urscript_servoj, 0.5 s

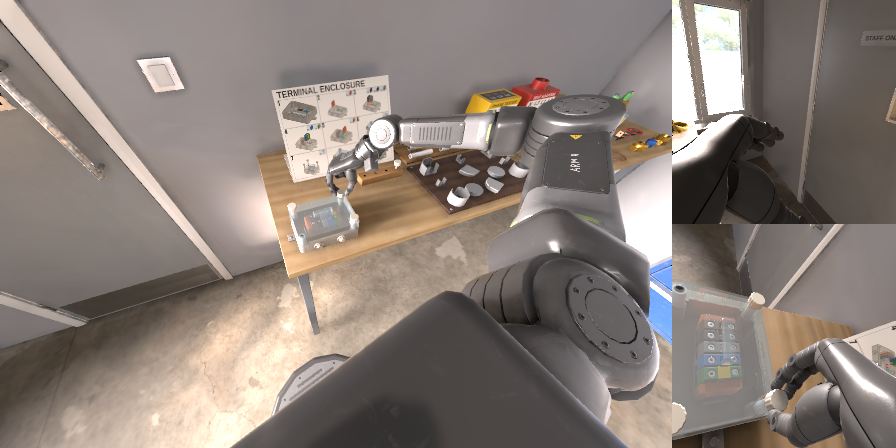R joints 104 69 -119 98 107 -39 -24, 476 -326 90, -1 0 -100, 74 67 -1, 17, tips 14 29 124, 24 62 125, 6 61 125, -10 42 56, -22 41 51. L joints 76 122 -30 139 76 -71 102, 294 444 449, 74 -9 -66, -40 -86 -33, 96, tips 15 12 123, 21 -106 124, 4 -106 125, -13 -107 122, -28 -104 102. Torso joints 347. Base. Head -32 50. Camera 59 -41 553, 53 -34 -78, -54 -84 1
servoj([1.8180, 1.2081, -2.0696, 1.7122, 1.8759, -0.6818, -0.4127]) # right
rq_move(210) # right
set_thumb([0.014, 0.029, 0.124]) # right
set_index([0.024, 0.062, 0.125]) # right
set_middle([0.006, 0.061, 0.125]) # right
set_ring([-0.010, 0.042, 0.056]) # right
set_little([-0.022, 0.041, 0.051]) # right
servoj([1.3323, 2.1277, -0.5207, 2.4293, 1.3185, -1.2395, 1.7810]) # left
rq_move(0) # left
set_thumb([0.015, 0.012, 0.123]) # left
set_index([0.021, -0.106, 0.124]) # left
set_middle([0.004, -0.106, 0.125]) # left
set_ring([-0.013, -0.107, 0.122]) # left
set_little([-0.028, -0.104, 0.102]) # left
set_torso([0.347])
set_base([0.000, 0.000, 0.0000])
set_head([-0.5646, 0.8811])

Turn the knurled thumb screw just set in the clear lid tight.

servoj([1.8150, 1.2240, -2.0563, 1.9513, 1.0478, -0.8150, 0.8771]) # right
rq_move(250) # right
set_thumb([0.018, 0.044, 0.120]) # right
set_index([0.023, 0.053, 0.123]) # right
set_middle([0.006, 0.054, 0.123]) # right
set_ring([-0.010, 0.043, 0.056]) # right
set_little([-0.022, 0.042, 0.050]) # right
servoj([1.3327, 2.1272, -0.5185, 2.4284, 1.3207, -1.2408, 1.7796]) # left
set_base([0.000, 0.000, -0.0001])
